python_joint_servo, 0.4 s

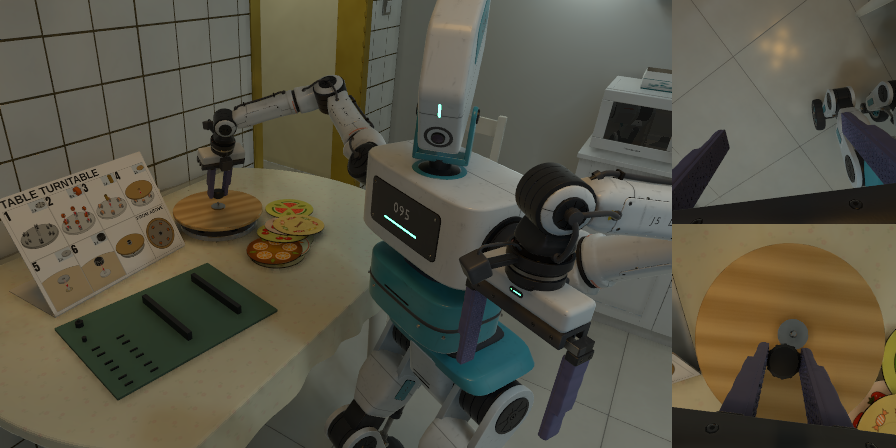R joints 37 113 -60 86 91 -63 -110, 252 -760 130, 2 -34 -94, -100 -4 0, 35. L joints 24 126 2 118 133 -98 24, 269 385 343, 0 0 -100, 0 -100 0, 128. Torso joints 307. Base. Camera 716 690 820, -47 -75 -47, -86 50 5
right.servo_j([0.642, 1.970, -1.047, 1.496, 1.592, -1.106, -1.920])
right.gripper.move(0.035)
left.servo_j([0.421, 2.204, 0.036, 2.057, 2.330, -1.702, 0.412])
left.gripper.move(0.128)
torso.move(0.307)
base.move(0.000, 0.000, 0.000)

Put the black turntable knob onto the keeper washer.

right.servo_j([0.639, 1.962, -1.100, 1.474, 1.591, -1.058, -1.913])
right.gripper.move(0.024)
